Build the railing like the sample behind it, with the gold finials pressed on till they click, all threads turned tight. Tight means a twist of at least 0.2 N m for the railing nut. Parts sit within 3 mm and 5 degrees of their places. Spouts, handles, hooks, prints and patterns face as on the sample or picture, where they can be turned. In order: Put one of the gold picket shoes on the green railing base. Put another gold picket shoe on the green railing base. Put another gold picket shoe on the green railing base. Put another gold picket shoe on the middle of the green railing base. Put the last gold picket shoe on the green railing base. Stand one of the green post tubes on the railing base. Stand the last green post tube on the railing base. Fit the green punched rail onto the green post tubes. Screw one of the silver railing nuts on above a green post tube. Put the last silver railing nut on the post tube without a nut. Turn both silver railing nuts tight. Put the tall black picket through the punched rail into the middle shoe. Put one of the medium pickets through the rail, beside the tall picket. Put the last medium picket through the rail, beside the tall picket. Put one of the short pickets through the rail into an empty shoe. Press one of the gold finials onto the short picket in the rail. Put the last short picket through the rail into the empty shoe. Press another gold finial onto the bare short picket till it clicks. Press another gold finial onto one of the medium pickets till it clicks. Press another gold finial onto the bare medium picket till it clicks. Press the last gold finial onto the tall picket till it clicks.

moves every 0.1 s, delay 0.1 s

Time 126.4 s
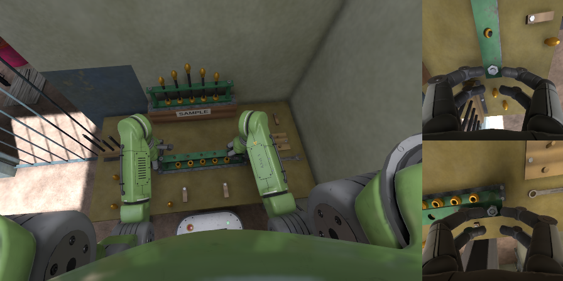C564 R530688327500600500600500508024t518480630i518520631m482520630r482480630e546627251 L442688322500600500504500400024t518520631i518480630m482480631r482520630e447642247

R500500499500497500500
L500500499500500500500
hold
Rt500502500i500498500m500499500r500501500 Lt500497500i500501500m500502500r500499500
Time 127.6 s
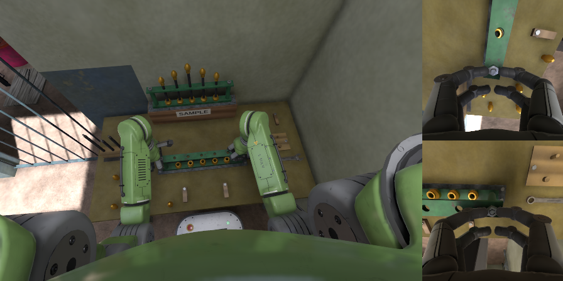C564 R531689326500600500600500509011t519486629i518513629m482507626r482493627e546627251 L442689321501600499522499402016t518517630i518486631m482490631r482510630e447642246

R492499501501554500500t500516492i500476485m500484491r500516491 L500500503500530500500m500505500r500495500
R492500503500556500500t500514492i500478486m500486493r500514492 L500500506500544500500t500493497i500509495m500507495r500493495
R493500505500557500500t500512493i500479487m500488494r500512493 L502500507501551500500t500486492i500520488m500517487r500484487
R495500506500557500500t500510494i500482489m500491495r500510494 L504500506501552500500t500481488i500528480m500524478r500476479
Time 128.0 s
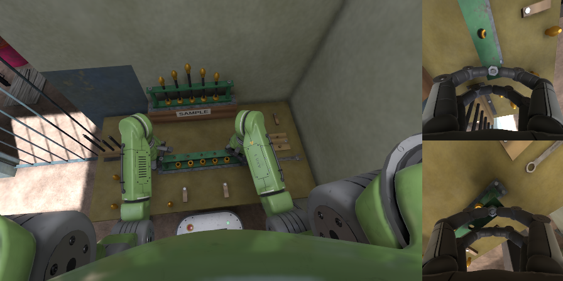C564 R527689328500600500575500434010t519487630i518513630m482506627r482494627e546630253 L443690324500600499470499405013t518515629i518486630m482494630r482506630e447642249

R496500507500556500500t500507496i500485492m500494497r500506497 L506499505500552500500i500528480m500524480
R498501508500556500500t500506497i500488494m500497499r500504498 L507499504500553500500t500481488i500529479m500525480r500475481
R500500508500557501500t500505498i500490495m500498500r500502499 L507500502500553500500i500529478
R502500508500557500500t500504498i500491496m500499500r500501499 L508500501500552500500
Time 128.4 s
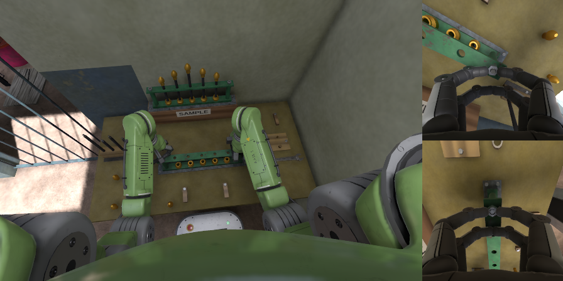C564 R526689331501600500499500400011t519487630i518513630m482506627r482494628e545633256 L445689327500600499411500455012t518514630i518486631m482495629r482505629e447641251

R504501507500556500500t500503498i500492496m500501500r500501499 L508500499500552500500i500530477
R505501506500556500500t499503499r500501500 L508500498501553500500
R507501505500556500500i500493497 L508501496501553500500
R508500504500556500500t500504498i500492496m500498499r500502499 L507501495500553500500
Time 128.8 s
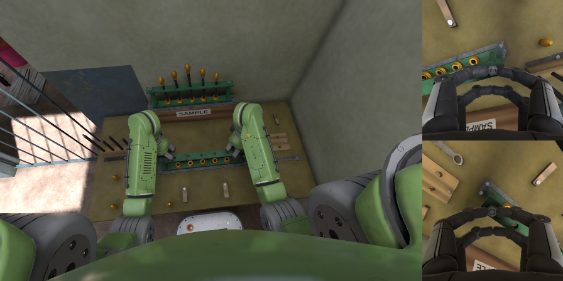C564 R527689334500600499423500436011t518486630i518513630m482507628r482493628e544635260 L448689327499600500405499532011t518513630i518486631m482495629r482505629e447639251

R508500502500556500500i500491496 L506501494500552500500
R509501500500556500500 L505501494500551500500
R509501498500557500500 L503501495500536500500
R509501496500557500500 L501501498500515499500
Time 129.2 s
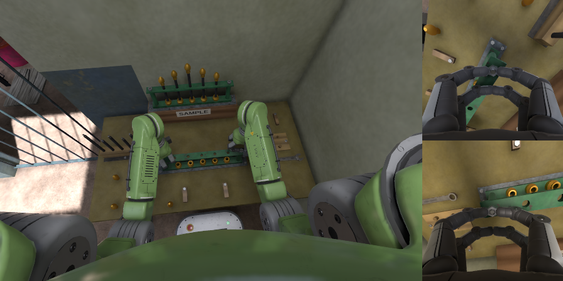C564 R531689335500600500401500516011t519486630i518513630m482507628r482494628e544637261 L451689325499600500452500588011t519514630i518487631m482495629r482505629e448638249

R508501495500556500500
R507501493500556499500 L501501500
R505501492500557499500
R504501491500557500500
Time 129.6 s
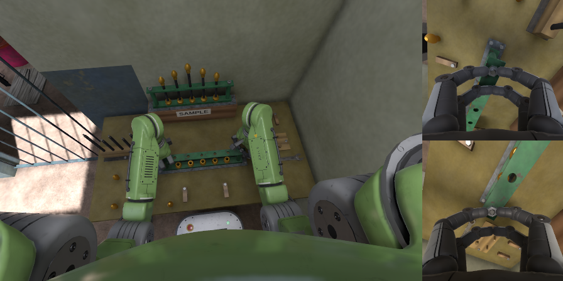C564 R534689334500600500448500585011t519486630i518513630m482507628r482494628e545639259 L451689324500600500457500590011t519514631i518486631m482495629r482505629e448638248

R502501490500556500500
R500501490500555500500
R499501493500537500500
R500501496500514500500
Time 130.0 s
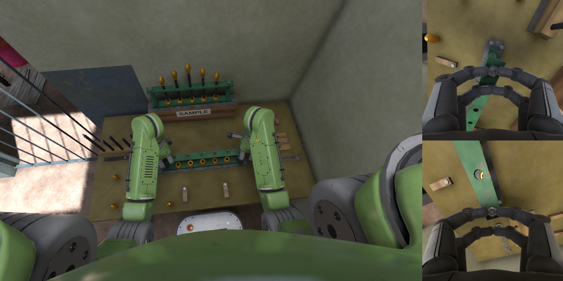C564 R535689330500600500526500596011t519486630i518513630m482507628r482494628e546640255 L451689324500600500457500590011t519514631i518486631m482495629r482505629e448638248

R500500498
hold
Rt500503499i500492496 L501501500500502500500
R500499499t500501500i500497499m500499500r500501500 L502501497500517500500
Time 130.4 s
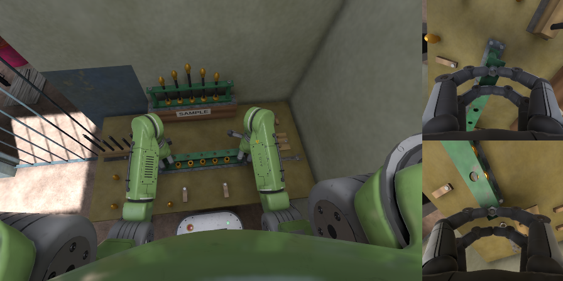C564 R535689330500600500532500595011t519487630i518513631m482507628r482494628e546641255 L451689324499600500457500591011t519514631i518486631m482495629r482505629e448638248

R500498499500498500500t500499500i500501500m500501500r500499500 L502501494500536500500
R500497502500481500500 L502501493500546499500
R501497506500460500500t500498500i500501500m500502500r500498500 L502501493500547499500
R501499507500449500500t500497500i500502500m500503500r500497500 L504501494500532499500
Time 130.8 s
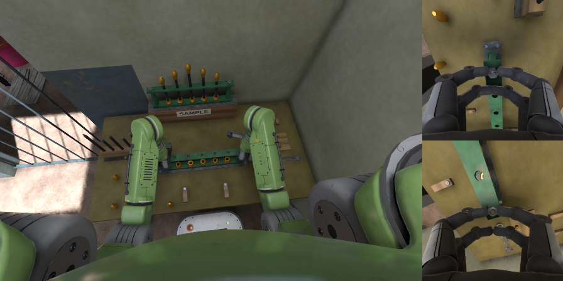C564 R535688331500600500513500599013t519486630i518515631m482508628r482493628e546640255 L451689322499600500508500600010t519514631i518487631m482495629r482505629e448637246

R500500507500447500500t500495500i500504500m500506500r500495500e499493507 L506501496500513500500e500500497
R499500506500447500500i500505499m500509501r500490501
R498500505500447501500m500508502r500491502
R496500505500448501500t500499501i500502500m500506502r500493502
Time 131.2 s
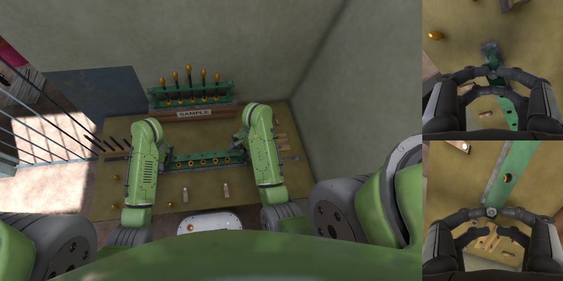C564 R534689333500600499437501578022t519481630i518519631m482515628r482485629e546639258 L450690321499600501528499596010t519513631i518488631m482495629r482505629e448637244

R495499504500448500500
R495499502501447500500m500502501
R494500500501447501500
R494500499500447501500
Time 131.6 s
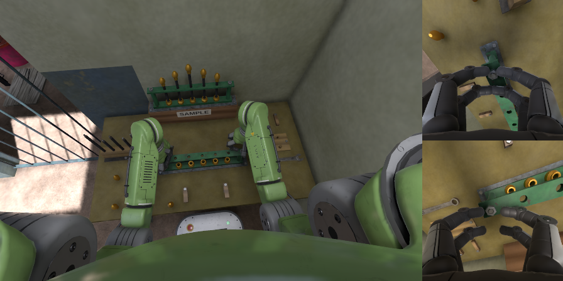C564 R531689335500600500400500509024t519480631i518520631m482519630r482481630e546637260 L450690321499600501528499596010t519513631i518488631m482495629r482505629e448637244

R495500497500447500500
R495500496500448500500
R496500494500447500500
R497500493500447500500
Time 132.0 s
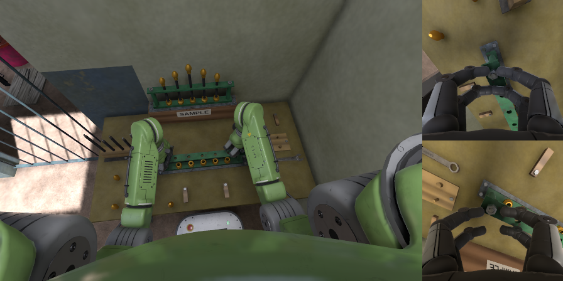C564 R528689334501600500424500435024t519480631i518520631m482520630r482481630e545636260 L450690321499600501528499596010t519513631i518488631m482495629r482505629e448637244

R498500492500448501500
R500500491500448501500 Lt500481486i500528478r500476480
R501500491500447500500
R503500491500447500500
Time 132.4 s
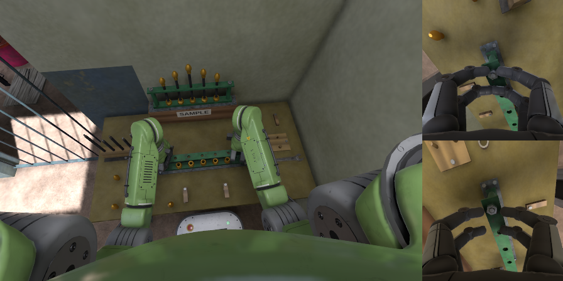C564 R526689331500600500495500400024t519480631i518520631m482520630r482481630e546634257 L450690321499600501528499596009t519512630i518488631m482495629r482505629e448637244

R504500492500448501500
R506500493500447501500
R507500493500447500500
R508500494500447500500
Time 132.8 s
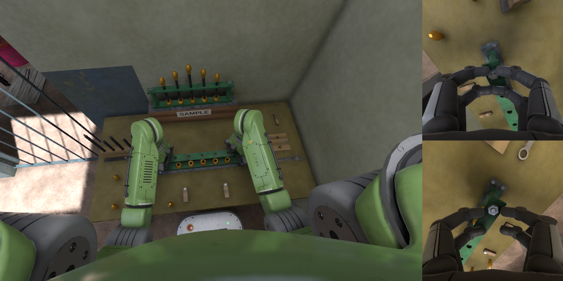C564 R528689328500600500569500427024t519480631i518520631m482520630r482481630e547632254 L450690321499600501528499596008t520511630i518488631m482495629r482505629e448637244

R509500495500447500500
R510500497500448501500
R510500498500449501500
R508500499500465500500
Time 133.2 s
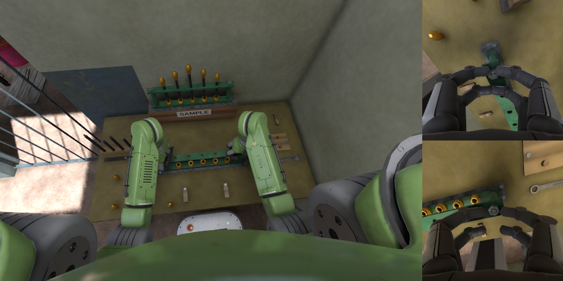C564 R531689327500600500600500498024t519480631i518520631m482520630r482481630e547629251 L450690321499600501528499596008t520511630i518488631m482495629r482505629e448637244

R504500500500486500500
hold
hold
hold
hold
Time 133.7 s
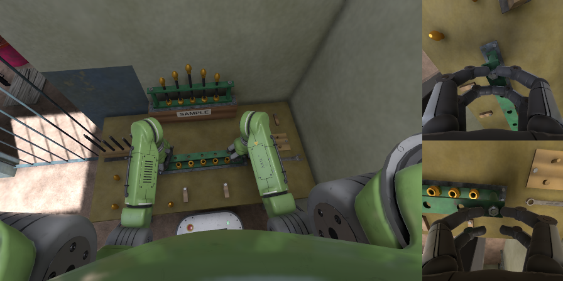C564 R532689327500600500598500520024t519480631i518520631m482520630r482481630e547628251 L450690321499600501528499596008t520511630i518488631m482495629r482505629e448637244

R503500499
R504500499
hold
R503500499
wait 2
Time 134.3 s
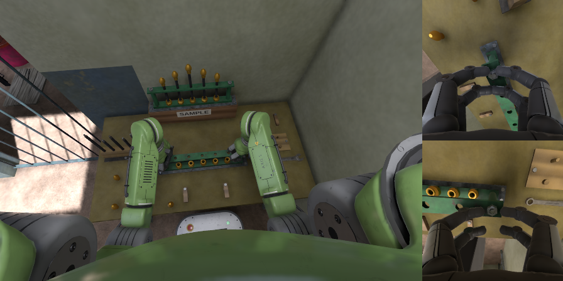C564 R532689327500600500598500520024t519480631i518520631m482520630r482481630e547628251 L450690321499600501528499596008t520511630i518488631m482495629r482505629e448637244

R502501499500498500500t500504500i500496500m500497501r500503501 L506500498t499487491i500521486m500519487r500482487
R502501499500496500500t500506500i500495500m500495501r500504501 L506499498t499496498i500507497m500506497r500494497
Ri500495500m500495500r500505500 L506498498t500501500i500499500m500500501r500500501
R502501499501501501500t500503500i500495500m500494500r500506500 L507497498500501499500t500502500m500499500r500501500
R501501499501508500500t500498499i500499499m500499499r500501499 L506497497500504499500t500502499i500498500m500499499r500501499
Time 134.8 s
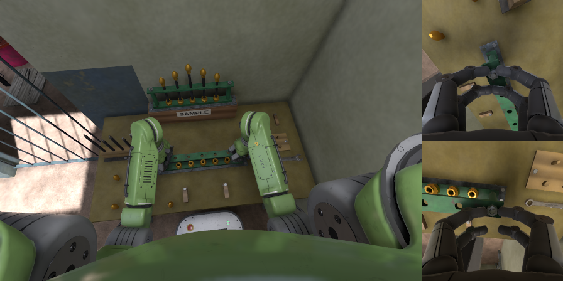C564 R532690326500600500597500523015t519485631i518516631m482516631r482484631e547628251 L450690321499600501528499596009t520512631i518487631m482494630r482506630e448637244

R499501499500518500500t500501498i500497498m500496498r500503498 L503498497500507500500t500502500i500498500m500498499r500502499
R496501499500534500500t500504497i500494496m500494496r500506496 Lt500506500i500494500m500492500r500508500
R493500501500549500500t500506497i500492496m500492496r500507496 Lt499507500i500493500m500488501r500512501
R492500503500556500500i500494497m500495497 L499500500500500500500t499504500i500496500
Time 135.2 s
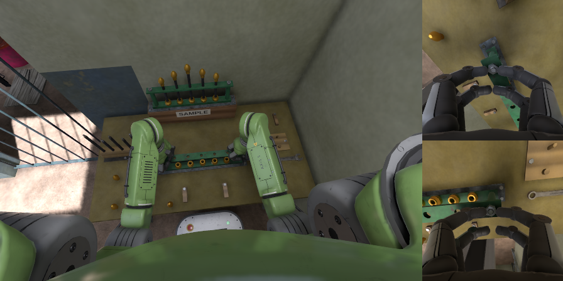C564 R530690327500600500600500494013t519484630i518512629m482511629r482489629e546629251 L451689321500600501535500594016t520516631i518484631m482490630r482509630e447637244

R493500505500557500500t500507497i500493497m500496498r500504498 Lt499501500i500499499m500494500
R495499506500556500500i500492497m500497499r500503499 Lr500503500
R497500507500556500500
R498500509500557500500
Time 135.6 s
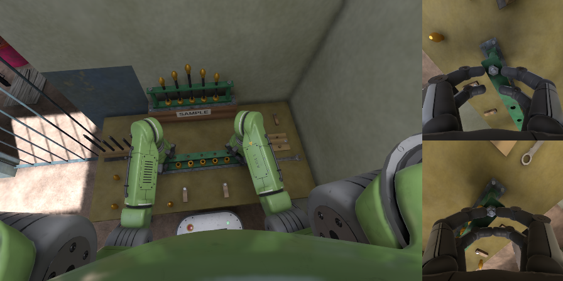C564 R527690328500600500562500422012t519485630i518512629m482506627r482493626e546632254 L451689321500600501535500594024t519520631i518480631m482481630r482519630e448637244

R500500509500557500500
R502500509501557500500
R504500509501557500500
R506500508500557500500
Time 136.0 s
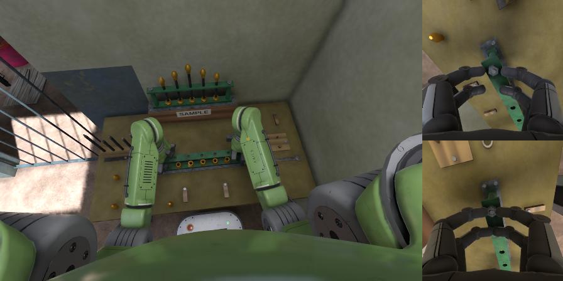C564 R526690332501600500481500402011t519486630i518513630m482506627r482493627e545635257 L451689321500600501535500594024t519520631i518480630m482480630r482520630e448637244

R508500507500556500500
R509500505500556500500
R510500503500556500500
R511500501501557500500
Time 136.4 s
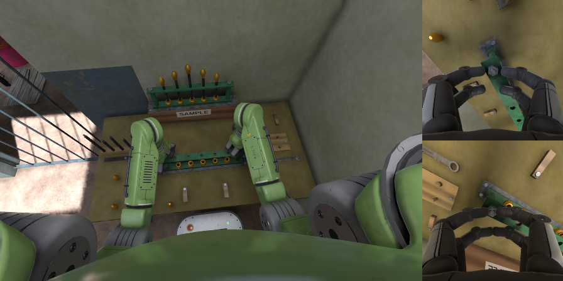C564 R528690335500600499414500449011t519486629i518513630m482506627r482493627e545637260 L451689321500600501535500594024t519520631i518480630m482480630r482520630e448637244

R511500499501557500500
R511501497500556500500t500504498i500490494
R510501496500556500500
R509500494500556500500
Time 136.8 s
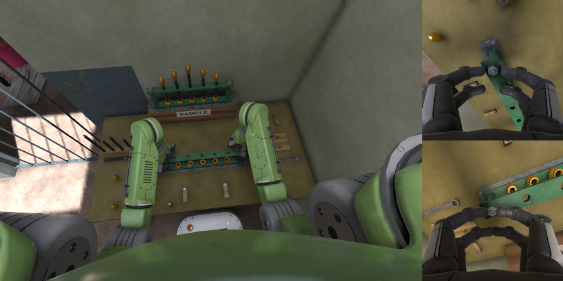C564 R532690335500600500405500532011t519487629i518514630m482506627r482493627e545638260 L451689321500600501535500594024t519520631i518480630m482480630r482520630e448637244

R508500492500556500500
R506500491500557500500
R505500490500557500500
R502500490500556500500
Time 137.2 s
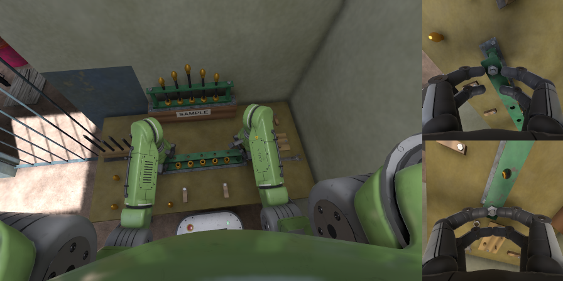C564 R535690333500600500462500593011t519486630i518513630m482506627r482493627e545640257 L451689321500600500535500594024t519520631i518480630m482480630r482520630e447637244

R500500491500552500500
R500500494500532500500
R501500497500511500500
hold
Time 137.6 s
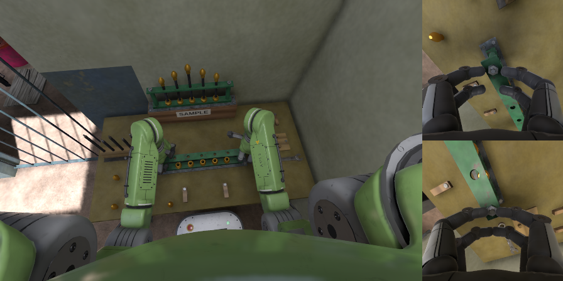C564 R535690330500600500532500595011t519486630i518513630m482506627r482493627e546641254 L451689321500600501535500594024t519520631i518480630m482480630r482520630e447637244

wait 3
L501499499
hold
L501499499
hold
hold
R501498499t500504499i500492497r500502500 L501501499500502500500t500496500i500503500m500503500r500497500
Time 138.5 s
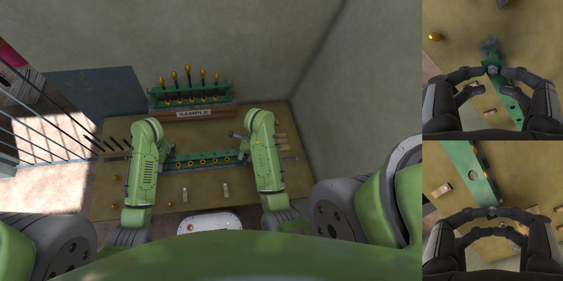C564 R535690329500600500533500595011t519486630i518513629m482506627r482493627e546641254 L451689321500600501535500594024t519520631i518480630m482480630r482520630e448637244

R501496499500496500500t500501500i500497499m500499500r500501500 L500502499500504500500t500494500i500505500m500505500r500495500
R501496502500478500500t500499500i500501500m500501500r500499500
R501497506500458500500 L500500498t500497500i500505500m500505500r500495500
R499498507500449500500t500497500i500502500m500502500r500498500 Lt500497500i500505500m500505500r500495500
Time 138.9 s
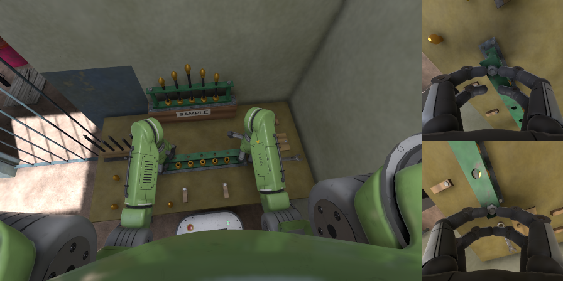C564 R535689330500600500519500598012t519486630i518513630m482507627r482493627e546641255 L451690321500600500538500592015t519515631i518484630m482484630r482516630e447637244

R498499507500447500500t500497500i500502500m500503500r500497500 L500500499t500502500i500502500m500505500r500495500
R496500506500447500500t500494500i500506500m500508501r500492501 Li500499500m500505500r500495500
R495500506500447500500t500497500m500510502r500491502 L500501499m500505500r500495500
R494499505500447500500m500508502r500492502 Lm500505500r500495500
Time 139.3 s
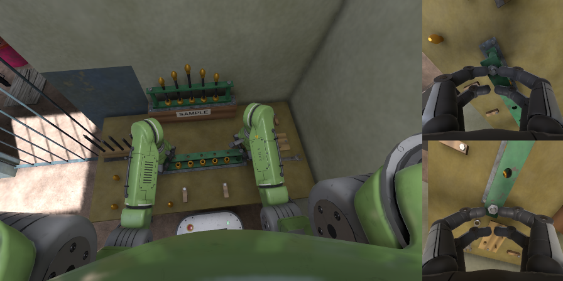C564 R534689333500600499443500582020t519481630i518517630m482511627r482489627e545639258 L451690321500600500538500592014t519516631i518486631m482490630r482510630e447637244

R493499503500447500500i500501500m500505502r500495502 Lm500505500r500495500
R493499501500447500500 Lt500491496i500511494m500509494r500491494
R492499500500447501500m500502501 Lt500484491i500522486m500518485r500482485
R492500498500448501500r500499501 Lt500481487i500527479m500525477r500475477
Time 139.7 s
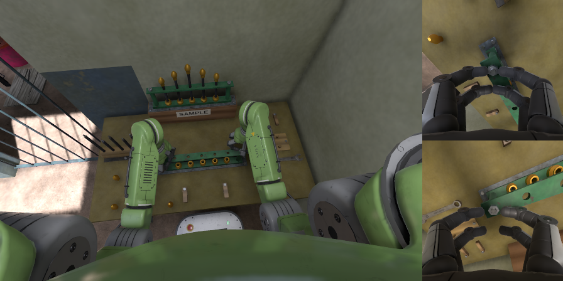C564 R531689335501600499401501516025t519480630i518520630m482519630r482481630e544638261 L451690320500600500538500592012t519514630i518486630m482494631r482506631e447637244

R493500497501448500500 Li500527480m500524479r500476479
R493500495501447500500 Lt499481487i500529479m500525479r500475479
R494500494500447500500 Lm500525480r500475480
R495499493500447500500
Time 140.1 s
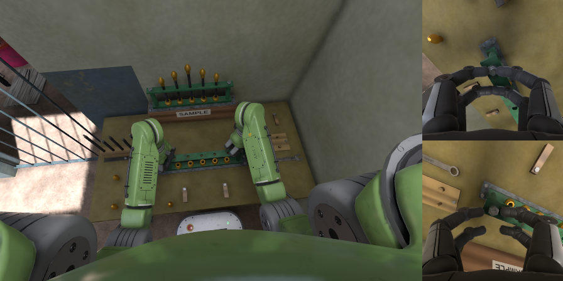C564 R528689334500600500420500440025t519480630i518520630m482520630r482480631e544637260 L451690320500600500538500592010t519513630i518487630m482495629r482505629e447637244

R496499492500447500500
R498500492500448500500
R500500491500448500500
R501500491500448500500
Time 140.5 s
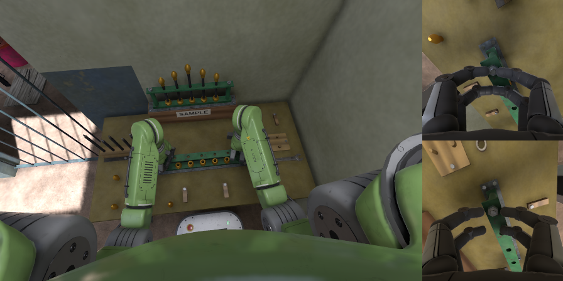C564 R526689332501600500488500401025t519480630i518520630m482520630r482480631e545635257 L451690321500600500538500593010t518513631i518487631m482495629r482505629e447637244

R502499491500447500500
R504499492500447500500
R506500493500447501500
R507500494500447501500
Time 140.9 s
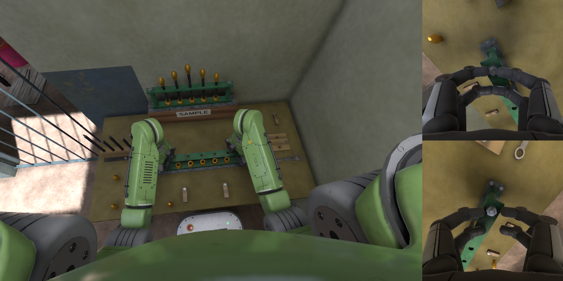C564 R527689328501600500563500423025t519480630i518520630m482520630r482480631e546633254 L451690321500600500538500593010t518513631i518487631m482495629r482505629e447637244

R508500495500447500500
R508500498500448500500
R507499499500451500500
R505499499500469500500
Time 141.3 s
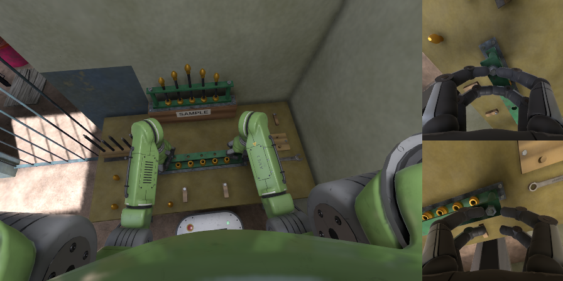C564 R530689327500600500600500492025t519480630i518520630m482520630r482480631e546630251 L451690321500600500538500593010t518513631i518487631m482495629r482505629e447637244

R502500499
R500500499
hold
hold
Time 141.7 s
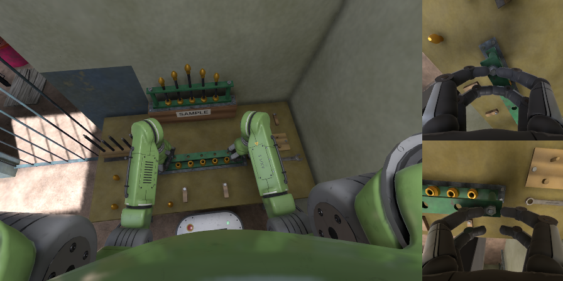C564 R531689326500600500598500519025t519480630i518520630m482520630r482480631e546629251 L451690321500600500538500593010t518513631i518487631m482495629r482505629e447637244

hold
R499499499
hold
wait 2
R501501499501493500500t499505500i500495500m500495500r500505500 L499501497500518500500i499529478
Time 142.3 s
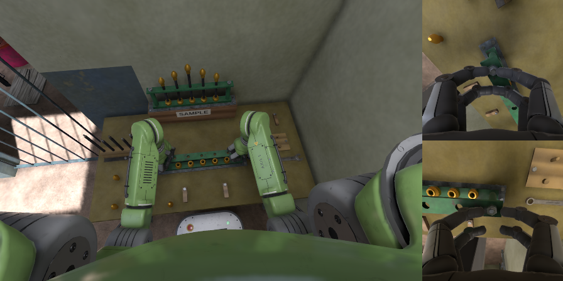C564 R531689327500600500598500519025t519480630i518520630m482520630r482480631e546629251 L451690321500600500538500593010t518513631i518487631m482495629r482505629e447637244

R501502500501488500500 L498501495500535500500i499529478
R501501499500492500500t500504500i500495500m500495500r500505500 L496501494500541500500i499529478
R500500500t500503500i500495500m500495500r500505500 L496501495500540500500t501480485i499530477
R500501500i500495500m500495500r500505500 L497501497500526500500i498530476
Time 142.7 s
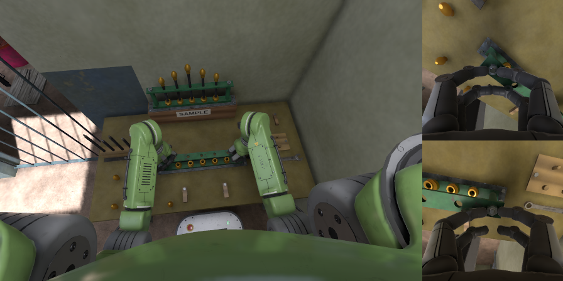C564 R531690327500600500595500530015t518485630i518515630m482515630r482485631e546629251 L450690319500600501576500565012t518514631i518486632m482495629r482505629e447636243

R500501500500501500500t500498500i500498500m500495500r500505500 Li498530476
R499501499500508500500i500501500m500495500r500505500 Li498530476
R497501499500518500500m500495500r500505500 Lt499480485i498530476
R494500500500533500500m500495500r500505500 Li499530476
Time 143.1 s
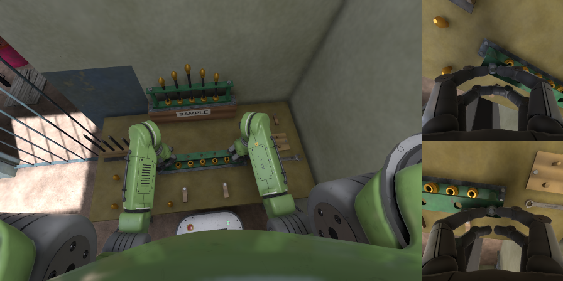C564 R531690327500600500598500521015t518483630i518514631m482509630r482491631e546630251 L449690318500600501585500553012t520514631i518486632m482495629r482505629e447636242

R492500500500545500500t500505498i500494497m500496497r500505497 Li499530476
R492500502500550500500t500513494i500482490m500486490r500515489 Li499530476
R493500503500552500500t500518489i500473481m500477481r500523480 Li499530476
R493500505500552500500t500519487i500472479m500476480r500524479
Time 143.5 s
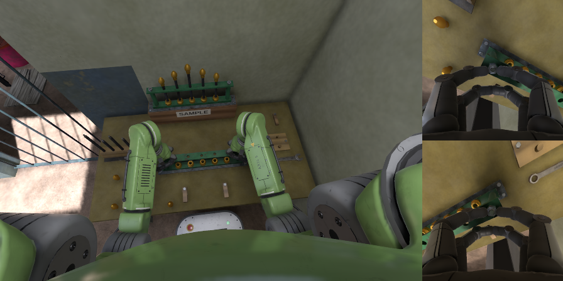C564 R528690327500600501589500455012t518485630i518513630m482505629r482495629e546632252 L449690318500600501585500553012t520514631i518486632m482495629r482505629e447636242

R494500506500552500500t500521486i500471478m500475480r500525479
R496500507500552500500
R497500507500552500500
R499501508500552500500
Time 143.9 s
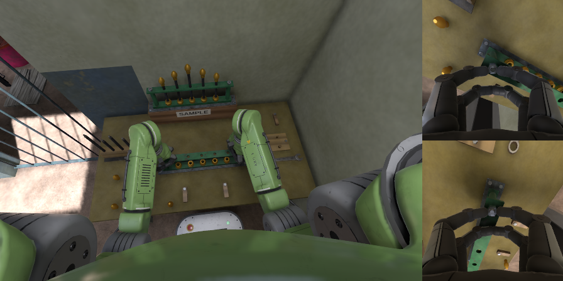C564 R526690330501600500531500405012t518486631i518514631m482505629r482495629e545634255 L450690318500600501585500553012t520514631i518486632m482495629r482505629e447636242

R501501508500553501500t501519487i500472479m500477482r500524481
R502501507500553501500i500471479
R503501507500552500500t500520486i500470477m500475480r500525479
R504501506500552500500
